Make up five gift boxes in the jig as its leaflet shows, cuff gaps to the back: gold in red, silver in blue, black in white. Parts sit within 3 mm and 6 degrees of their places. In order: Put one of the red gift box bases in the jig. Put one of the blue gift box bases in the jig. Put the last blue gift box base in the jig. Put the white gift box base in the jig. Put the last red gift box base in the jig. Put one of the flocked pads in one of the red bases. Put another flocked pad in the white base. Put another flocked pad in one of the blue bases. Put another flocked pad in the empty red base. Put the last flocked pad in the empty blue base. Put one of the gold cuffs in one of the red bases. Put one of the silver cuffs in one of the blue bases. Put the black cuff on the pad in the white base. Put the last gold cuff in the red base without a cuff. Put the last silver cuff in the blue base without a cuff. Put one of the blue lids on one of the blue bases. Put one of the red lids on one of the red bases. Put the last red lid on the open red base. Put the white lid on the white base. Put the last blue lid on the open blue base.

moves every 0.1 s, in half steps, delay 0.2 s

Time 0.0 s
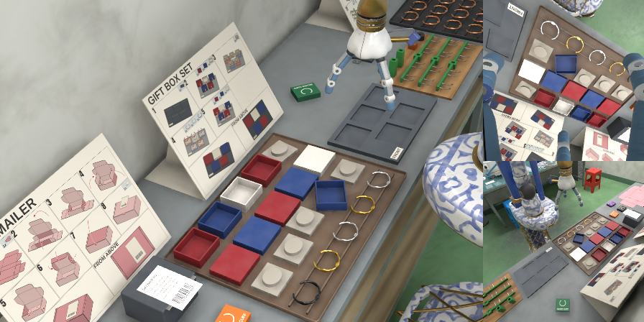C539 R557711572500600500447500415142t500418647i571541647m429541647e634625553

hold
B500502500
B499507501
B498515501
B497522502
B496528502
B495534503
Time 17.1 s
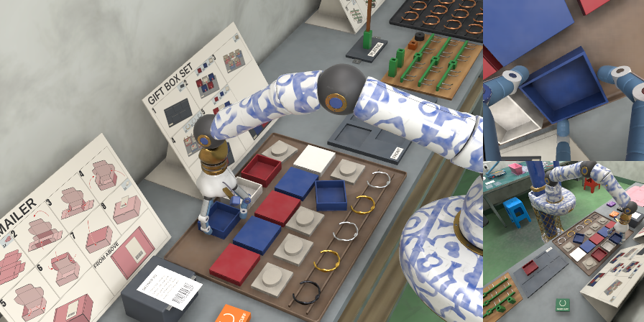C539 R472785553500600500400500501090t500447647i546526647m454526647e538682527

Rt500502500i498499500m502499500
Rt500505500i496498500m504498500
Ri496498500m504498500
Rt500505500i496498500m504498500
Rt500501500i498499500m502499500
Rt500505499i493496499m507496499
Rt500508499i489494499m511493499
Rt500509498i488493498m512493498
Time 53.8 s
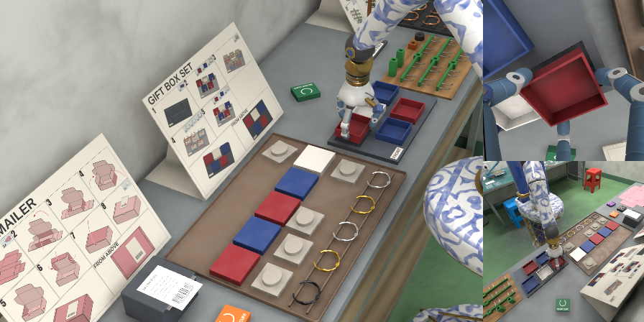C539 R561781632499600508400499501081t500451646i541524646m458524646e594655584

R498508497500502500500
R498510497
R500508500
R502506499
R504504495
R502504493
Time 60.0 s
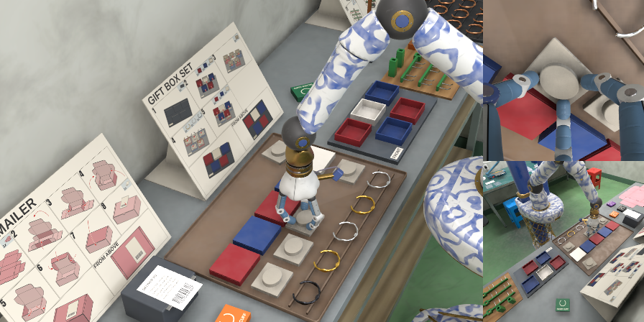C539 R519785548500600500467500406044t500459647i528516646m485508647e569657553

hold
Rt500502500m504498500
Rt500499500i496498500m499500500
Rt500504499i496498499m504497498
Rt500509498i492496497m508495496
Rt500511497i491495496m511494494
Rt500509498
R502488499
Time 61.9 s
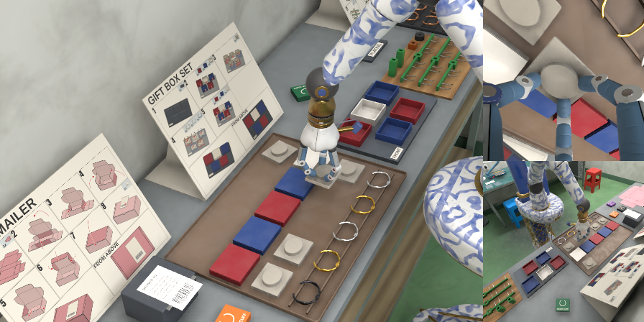C539 R533773579497600499468498405037t500462646i525514646m489507646e587648568

R553500610500498503500
R555500612500498503500
R553500610
R553502606500500503500
R545508589
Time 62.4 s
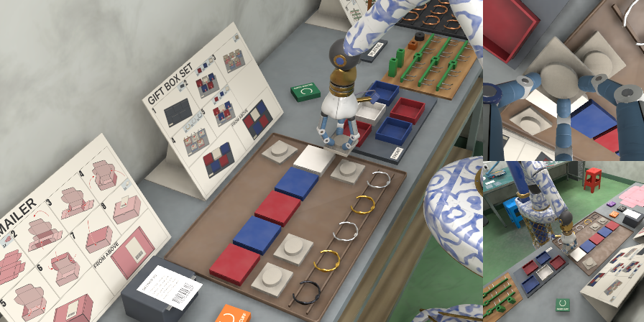C539 R546773606494600498469497405037t500462646i525514646m489507646e601650583

R531514564
R517512535
R505506514
hold
Rm508495496
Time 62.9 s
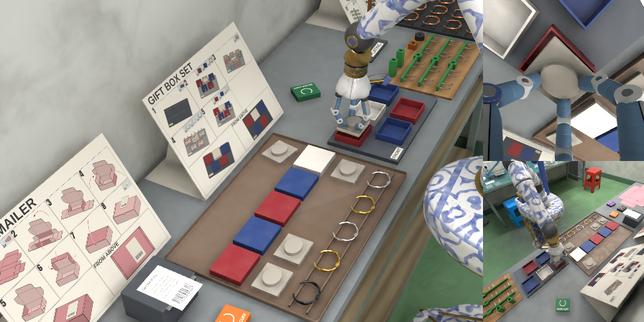C539 R557775629493600498470495405037t500462646i525514646m489507646e609656593

hold
R500502500
R500506500503500500500
R500508500504502502500
R500508497
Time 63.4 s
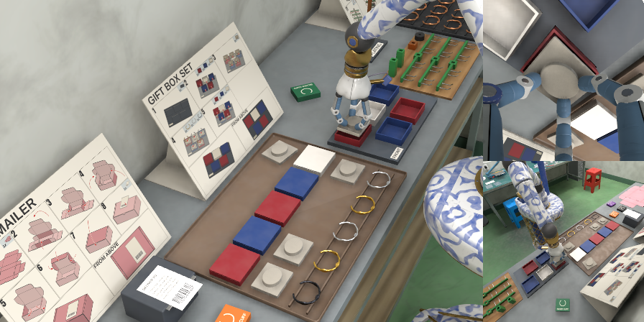C539 R557776629493600498470496405037t500462646i525514646m489507646e608657593

R502506499
R506504501
R507504502500500497500
R501506502501500494500
R497510500501500492500
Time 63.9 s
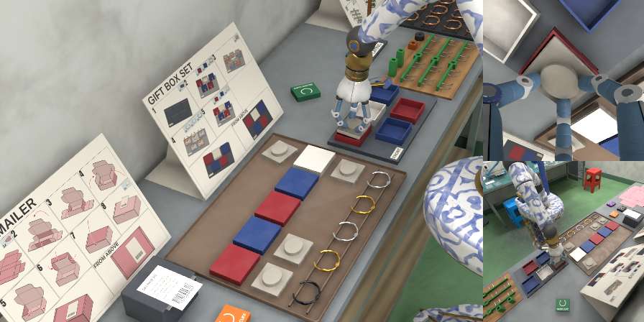C539 R558777629492600500469497405037t500462646i525514646m489507646e608657593

R497510500503500490500
R496510498503500490500
R496510498502500493500
R497512500502500496500
R497512500500500497500
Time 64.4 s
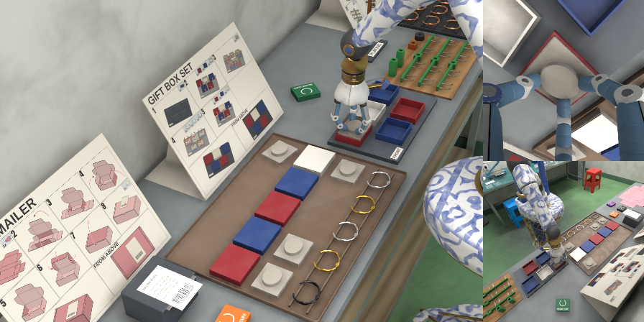C539 R558780629499600501469501405037t500462646i525514646m489507646e603658592

R499512498
R500510500
R500508500
hold
hold
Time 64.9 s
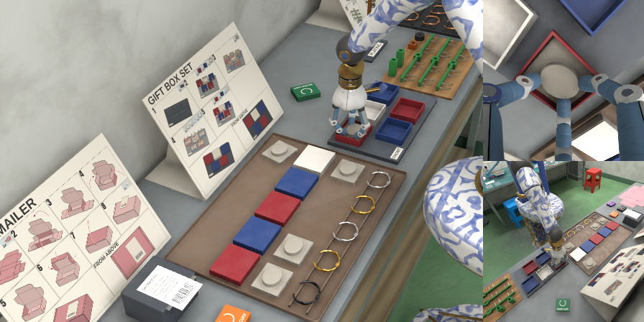C539 R557783629501600502469502405037t500462646i525514646m489507646e601661593

hold
Rt500494500i503502500m498501500
hold
Rt500494500i502501499
Rt500498500i502501500m498502500
Rt500501500m498501500
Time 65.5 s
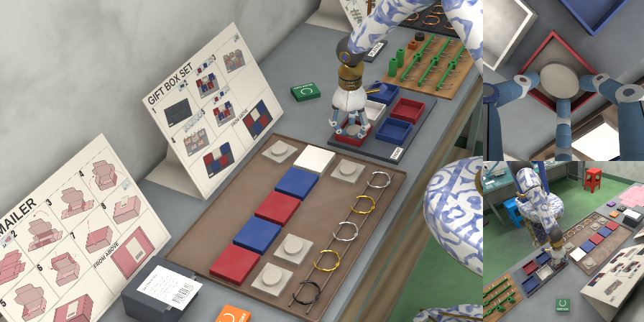C539 R557784629501600502469502405041t500458646i526515646m488507646e600661593

Rt500502500i501501501
R500500500t500502500
hold
Ri500501501
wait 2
R498500501
R498498501
R498484501
R496470498i501500499
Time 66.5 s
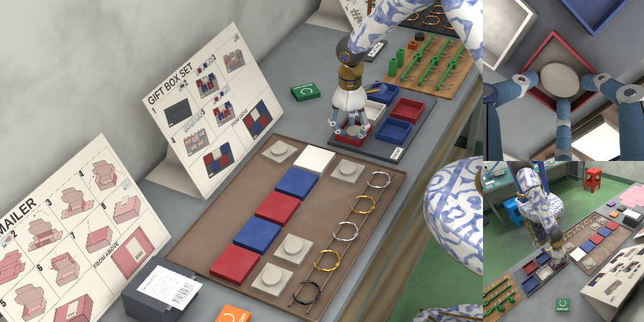C539 R557784629501600502469502405044t500458646i527516647m486508646e600661593

R474464492i500500499
R445464487500504500500
R410476478500510500500
R386488469498514501500
R373496466498516501500
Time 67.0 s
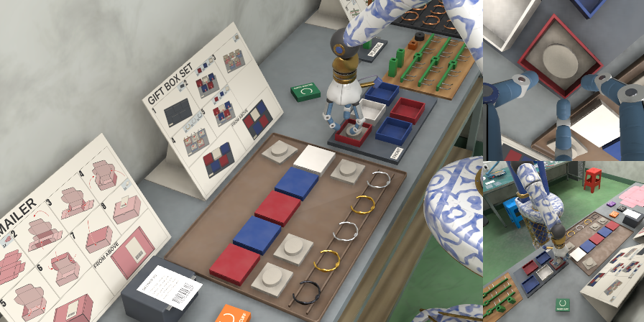C539 R551777628501600502468502405044t500458646i528516646m485508646e599659590

R373498466500516503500
R376502466500516503500
R385508467500514503500
R411514475
R444518485
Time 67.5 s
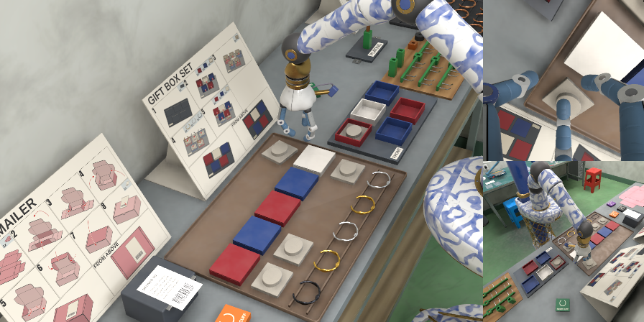C539 R520775619501600500455500411044t500458646i528516646m485508646e581670585

R475512494
R492506499
hold
hold
R501514502
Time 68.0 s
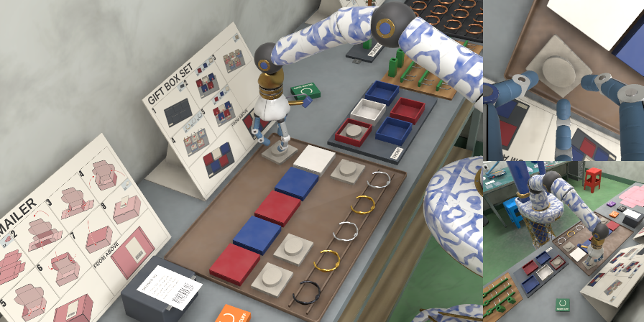C539 R506778615500600500452500412044t500458646i528516646m485508646e572679583

R501528502
R501534502500502500500
R501530502
R501520502
hold
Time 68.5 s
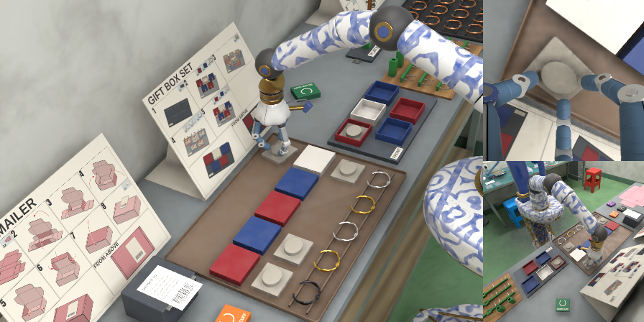C539 R507783615500600500451500413044t500458646i528516646m485508646e571682583

Ri500500501m499500501
hold
Rt500502500i499499501m501499501
Rt500505500i497498500m504498500
Ri496497500
Rt500499500m502499500
Rt500499500i496498500m499500500
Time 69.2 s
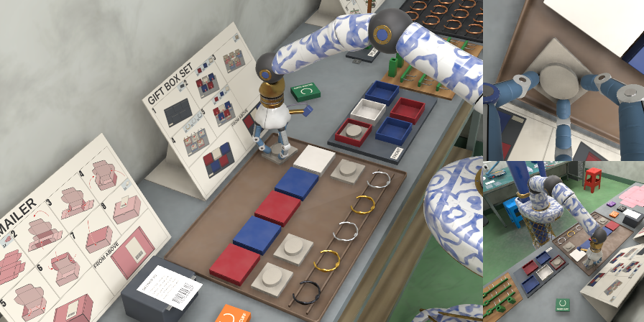C539 R507785616500600500451500413042t500460646i527516647m486508647e571683583

Rt500504499i497498499m503498498
Rt500508499i493496498m508495496
Rt500510498i491495496m511494494
R500498500m510494495
R500480500
R504458502
R521446511500498500500i491495497
R543446523
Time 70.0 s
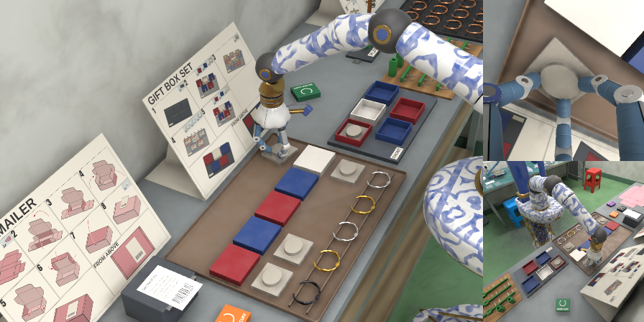C539 R507785616500600500451500413037t500462646i524514646m488507646e571683583

R573460540500494503500
R597476552500492503500
R609490558500490503500
R608498559498488504500
R608500559498486504500
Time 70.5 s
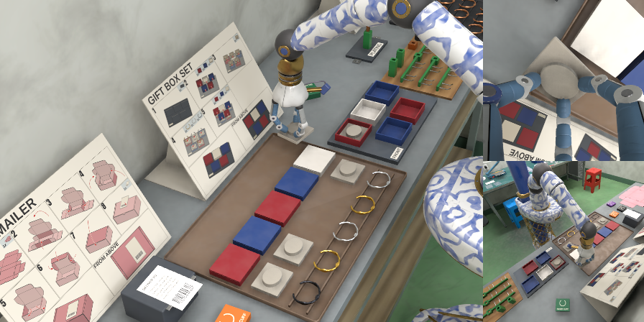C539 R518774622498600501454500411037t500462646i524514646m488507646e583669587

R609500558500486503500
R609500558500488503500
R608502559498490501500
R604502557498492501500m509496496
R594504551498494501500
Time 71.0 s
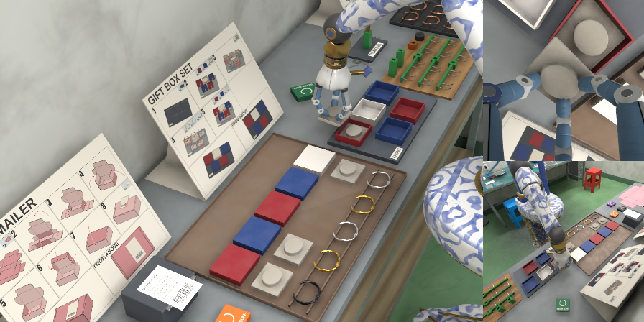C539 R549773639494600500465498406037t500462646i524514646m488507646e603662595

R573510540500496500500
R548514527
R522510513
hold
hold
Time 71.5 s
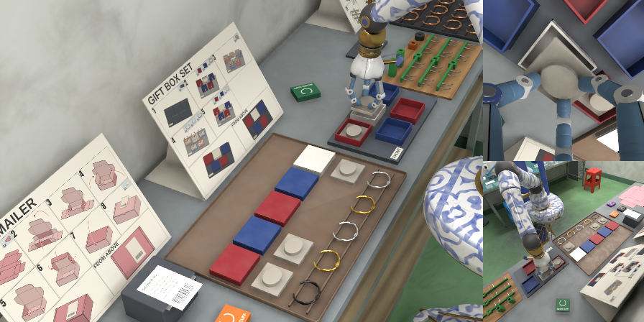C539 R570775651493600499470497405037t500462646i524514646m488507646e616663600

hold
R500500500500500503500
R501504502500500507500
R501506502500500507500
R500508500
R502506499
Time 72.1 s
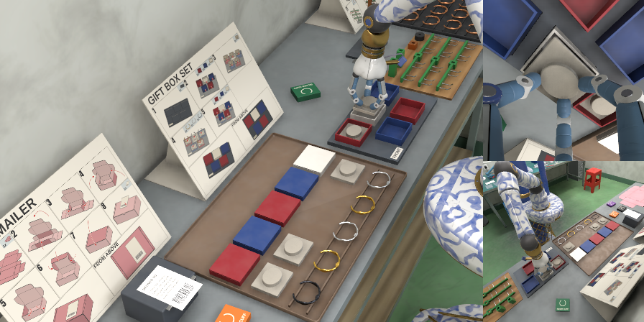C539 R571775652491600499470497405037t500462646i524514646m488507646e618664601

R506504501
R506504501500500497500
R503508500501500494500
R497510500501500492500
R497510500503500490500m510496495
